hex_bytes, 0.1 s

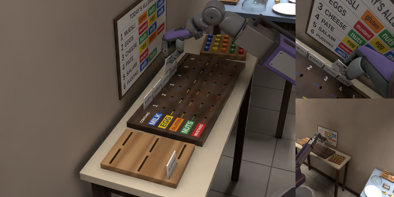R 63 627 1250, -16 99 3, -91 -16 38, 0, tips 16 39 122, 24 55 121, 7 52 123, -8 28 64, -17 31 56. Base. Camera 742, -1 54 84, 100 2 0

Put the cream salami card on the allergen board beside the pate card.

6CC8038017DF80B7FBFFF800800800800800800800800800800800800800800800800800800
